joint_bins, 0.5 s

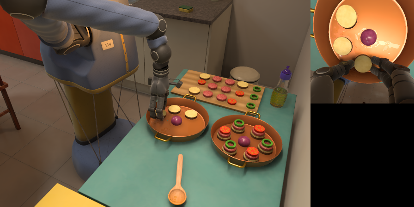R joints 133 37 -125 130 -63 21 -112, 587 -177 37, 0 0 -100, 34 -94 0, 44, tips 0 -33 176, 15 33 178, -15 34 178. Torso joints 447. Base. Camera 1136 -894 729, -51 63 -59, 78 62 0

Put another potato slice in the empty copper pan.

125 128 127 128 129 125 127 50 128 128 128 128 128 128 128 128 128 128 128 128 128
